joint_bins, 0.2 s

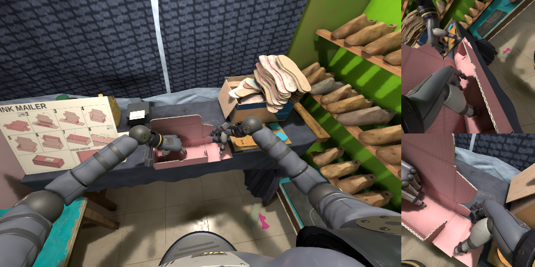R joints 22 34 -28 99 48 -65 27, 537 -164 788, -14 37 -92, 98 17 -8, 71, tips 15 -12 123, 15 106 124, 6 43 75, -10 40 67, -21 39 60. L joints 45 29 -62 89 70 -57 -44, 520 37 766, 15 1 -99, -7 100 0, 58, tips 13 3 124, 14 -96 126, 6 -44 73, -10 -41 65, -21 -40 58. Torso joints 668. Base. Head -10 50. Camera 123 -14 1376, 64 -11 -76, -17 -98 0

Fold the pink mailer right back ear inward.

127 126 129 126 132 130 128 190 128 128 128 128 128 128 128 128 128 128 128 128 128 128 128 128 128 128 128 128 128 128 156 128 128 128 128 128 128 128 128 128 128 128 128 128 128 128 128 128 128 128 128 128
